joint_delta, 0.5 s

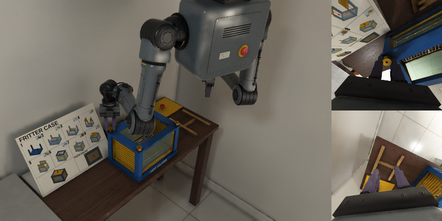R joints -18 -9 20 114 -21 -95 -51, 309 -309 249, 0 0 -100, -77 64 0, 42. L joints -11 15 -13 102 55 -102 115, 308 317 223, -15 6 -99, -41 -91 0, 24. Torso joints 775. Base. Camera -830 835 1195, 66 -49 -57, -55 -83 7

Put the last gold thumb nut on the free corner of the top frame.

R500500499500500500500500 L500507497507500492504518
